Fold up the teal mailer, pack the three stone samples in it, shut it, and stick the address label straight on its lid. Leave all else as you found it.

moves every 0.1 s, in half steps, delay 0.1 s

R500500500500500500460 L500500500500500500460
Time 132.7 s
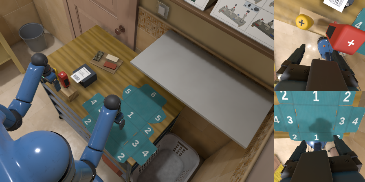C559 R486776361500600500584500446094e461740289 L392776418500600500584500446094e369741345

R517504499503502497460 L520500481503502497460
R545510498508504494460 L550498450508504494460
R562514493513506490500 L574498434511506491500
R566514491515508489460 L582498432513508490460
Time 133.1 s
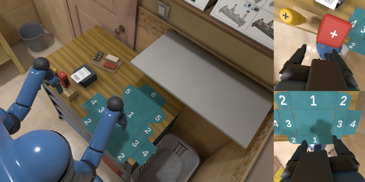C559 R493778362503600504583500445080e461740288 L399776411503600504583500445080e368741340

R567514493513508490460 L588500441513508490460
R566514498512508488460 L592502452511506489460
R565514498512508488460 L598506475511506489460
R565514498512508488471 L602512500511508489471
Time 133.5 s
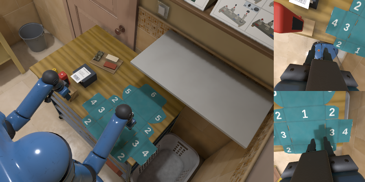C559 R508781360512598514580499440022e462741285 L419776399510599513580500440023e365742332

R566514496513506490500 L601516522511508489500
R566514496513506490500 L598520541512506488500
R566514496512508488500 L594522551512506488500
R566512496512508488500 L591522559512508488500
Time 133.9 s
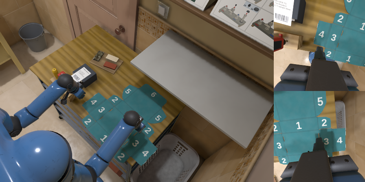C559 R522784359520595522576499435000e462741284 L440780405518596521577499436000e371741338

R565512494513508490500 L586522563512508488500
R566512496513508490500 L584522564513506490500
R563514495511506491500 L586522563511506491500
R563514495 L586522563509506492500
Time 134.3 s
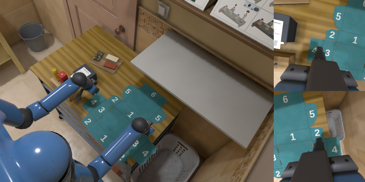C559 R537787358528591530572500431000e464741283 L459786418527592528573500432000e382739348

R556512493503502497500 L573518554508504494500
R541508495 L555514542
R523504497 L533508525
R508500499 L511500511
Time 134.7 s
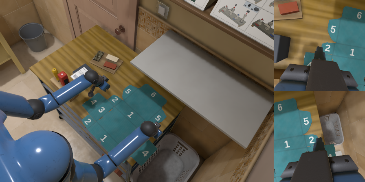C559 R548790357531590532571500430000e469740286 L474790428530590531572500430000e394733357

R499498498
hold
hold
hold
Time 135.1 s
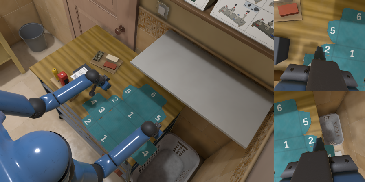C559 R548790357531590532571500430000e470740286 L474790429530590532572500430000e396732359

hold
L501500502
L501500502
hold
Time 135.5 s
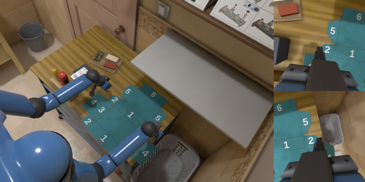C559 R548790357531590531571500430000e470740286 L474790429530590532572500430000e396732359

hold
hold
R499500503 L497500499 B500500499
R498500505500498500500 L494500501500498500500 B501500497
R494500507 L490500502 B501501495
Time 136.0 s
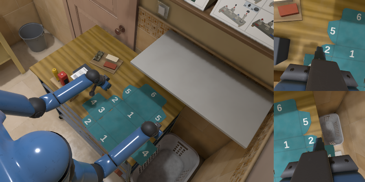C559 R548790357531590531571500430000e470740286 L474790429530590532572500430000e396732359

R493498509500496500500 L486498504500498500500 B502501494
R490498513 L482500503500496500500 B502501492
R488498514500496500500 L479500502500496500500 B503502490
R489500515500496500500 L477500503500496500500 B503502489
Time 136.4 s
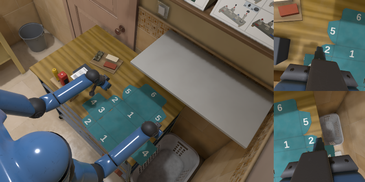C559 R548790357531590532572500430000e470740286 L474790429530590532572500430000e396733359

R486500519500494500500 L474500505500494500500 B504502487
R485500522500494500500 L470500506500494500500 B504502485
R485500522500494500500 L468500507500494500500 B504503484
R482498523500494500500 L466500506500492500500 B505503483
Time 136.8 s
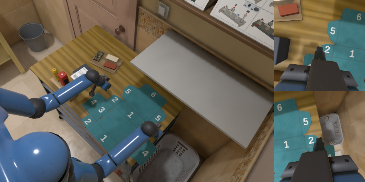C559 R548790357531590531572500430000e470740286 L474790429531590532572500430000e395735359

R479498527500492500500 L461500506500492500500 B505503482
R480500528500492500500 L460500508500492500500 B505503481
R478500529500492500500 L459500507500492500500 B505503480
R477500527500492500500 L457500507500492500500 B506503478
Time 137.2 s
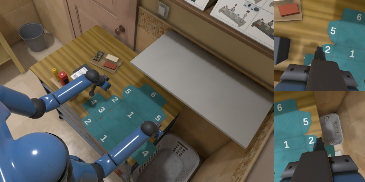C559 R548790357531590531572500430000e470739286 L474790429531590532572500431000e394737360

R478500529501490502500 L456500508500492500500 B507503478
R477500532501490502500 L456500508500492500500 B507503477
R476500534500490500500 L453500507500490500500 B506504477
R475498533500490500500 L454500509500490500500 B506504476
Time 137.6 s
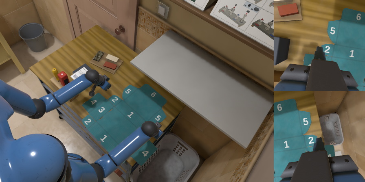C559 R548790357530590531572500430000e470739286 L474790429531590531571500430000e394738361

R475498533500490500500 L449500509500490500500 B507504476
R475498533500492500500 L451498508500490500500 B507503476
R475500533502492499500 L453500507501490502500 B506503477
R477500532500490500500 L453500507501490502500 B506504477
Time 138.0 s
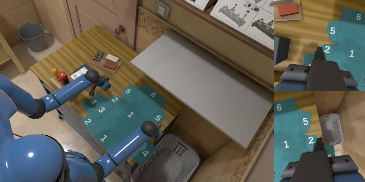C559 R548790357531590531572500430000e470739287 L474790429531590531572500430000e393740362

R477500532500490500500 L454500509500490500500 B507504477
R475498533500490500500 L454500509500492500500 B507503477
R476500530500492500500 L454500509500492500500 B506503478
R478500529500492500500 L457500507500492500500 B505504479
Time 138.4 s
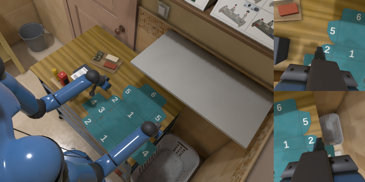C559 R548790357531590531572500430000e469739286 L474790429531590531572500430000e393741362

R480500528500492500500 L459500507500492500500 B505503479
R479498527500492500500 L461498506500492500500 B506503480
R480498524503492501500 L463498505500492500500 B505503481
R482500525503492501500 L466500508500492500500 B505503483
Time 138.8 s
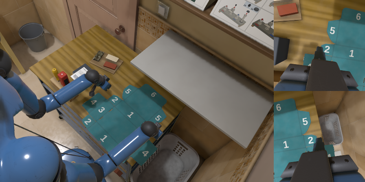C559 R548790357531590531571499430000e469738286 L474790429531590531571500430000e393742362

R485500522500494500500 L468502507500494500500 B504502484
R486498519500494500500 L472500506500494500500 B504502486
R486498517500494500500 L474498505501494502500 B504502487
R487498516500496500500 L475500502501496502500 B503502489
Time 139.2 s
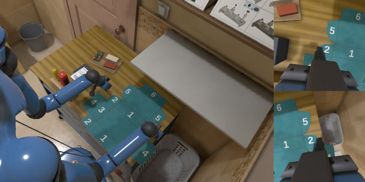C559 R548790356531590532572500430000e469738286 L475790429531590531571499430000e393742362

R491500515500496500500 L479500502500496500500 B503502490
R491500510 L484500503 B502501492
R492500508500498500500 L488500503500498500500 B502501493
R496500506 L492500501500498500500 B501501495
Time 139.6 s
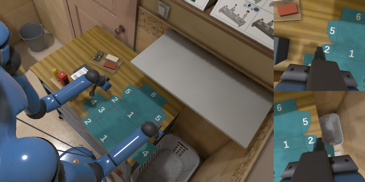C559 R548790357531590532572500430000e469738287 L475790429531590531571500430000e393742362

R497498503 L494498501
hold
hold
hold
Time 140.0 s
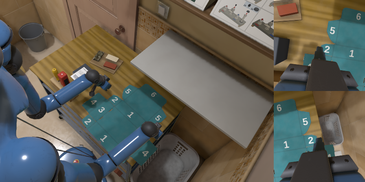C559 R548790357531590531571500430000e469738287 L474790429531590531571500430000e393742362

L500500500
R500510500e500510500 L500510500e500510500
R500526500e500526500 L500526500e500528500
R500540500e500540500 L500540500e500540500
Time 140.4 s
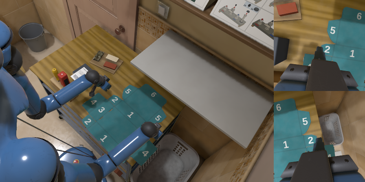C559 R548792357531590531571500430000e469739287 L474792429531590531571500430000e393742362

R500548500e500542500 L500548500e500542500
R500548500e500540500 L500548500e500540500
R500540500e500540500 L500540500e500540500
R500526500e500540500 L500526500e500540500
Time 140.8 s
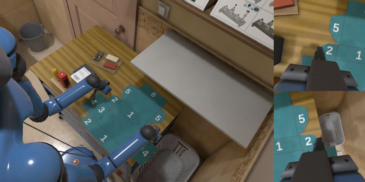C559 R548802357531590531571500430000e469748287 L474802429531590531571500430000e393751362

hold
hold
hold
hold
